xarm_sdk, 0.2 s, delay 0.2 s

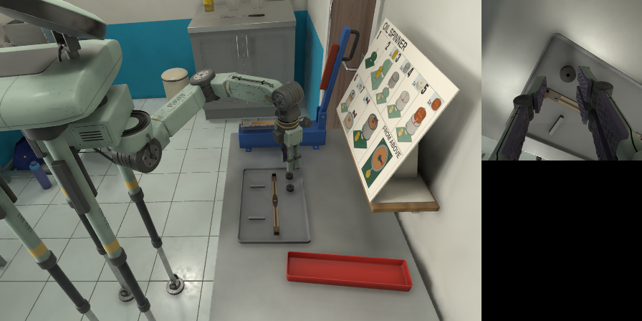R 692 52 79, 3 2 -100, 41 -91 0, 38. Base. Camera 554 -779 778, -2 77 -63, 100 -4 -8
arm.set_servo_cartesian([692.1, 52.0, 78.8, -179.9, -2.1, 24.4])
arm.set_gripper_position(266)
base.move(0.0, 0.0, 0.0)

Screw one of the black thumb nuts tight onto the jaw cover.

arm.set_servo_cartesian([693.3, 42.1, 52.5, -180.2, -0.2, 25.4])
arm.set_gripper_position(263)
base.move(0.0, -0.1, 0.0)
